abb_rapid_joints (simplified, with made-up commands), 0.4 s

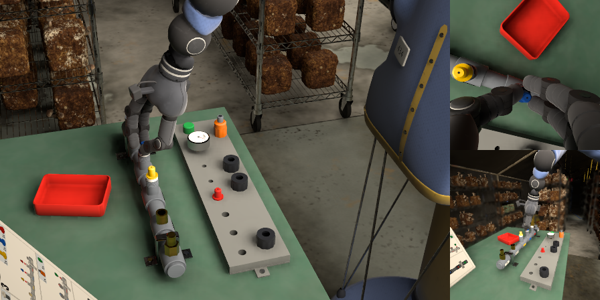R joints 131 14 -123 119 -65 6 -104, 710 -31 101, 35 -15 -92, 33 -90 27, 2, tips 0 -14 176, 15 7 176, -15 15 179. Torso joints 570. Camera 832 1075 862, -21 -79 -58, -97 25 1
MoveAbsJ [130.7,13.5,-122.9,119.0,-65.4,5.8,-103.8], v10, fine, tool0;
g_MoveTo 1.7;
Set_thumb [0.0,-13.6,176.3];
Set_index [15.2,6.7,176.4];
Set_middle [-15.2,14.5,178.8];
Set_torso [570.4];

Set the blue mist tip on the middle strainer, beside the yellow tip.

MoveAbsJ [131.0,13.7,-122.7,118.8,-65.6,6.2,-104.1], v20, fine, tool0;
g_MoveTo 8.6;
Set_thumb [0.0,-17.4,176.7];
Set_index [15.2,10.8,176.4];
Set_middle [-15.2,18.5,179.0];
